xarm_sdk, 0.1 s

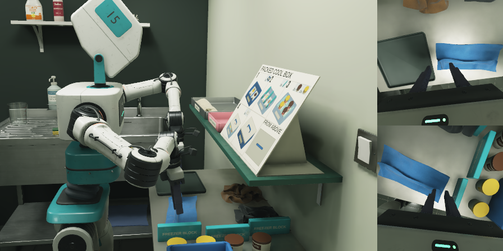R 350 -186 82, 14 3 -99, 18 -98 0, 28. L 368 58 97, 5 0 -100, 4 -100 0, 60. Base. Camera 259 -1348 673, 10 97 -24, 99 -10 1
right.set_servo_cartesian([350.0, -185.9, 82.2, -180.0, -8.1, 10.2])
right.set_gripper_position(184)
left.set_servo_cartesian([367.6, 58.5, 97.5, 179.8, -2.8, 2.2])
left.set_gripper_position(396)
base.move(0.0, 0.0, 0.0)

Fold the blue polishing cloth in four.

right.set_servo_cartesian([349.9, -186.0, 81.9, -180.1, -8.0, 10.1])
right.set_gripper_position(214)
left.set_servo_cartesian([367.4, 58.5, 97.1, 179.9, -2.8, 2.2])
base.move(-0.1, 0.0, 0.0)
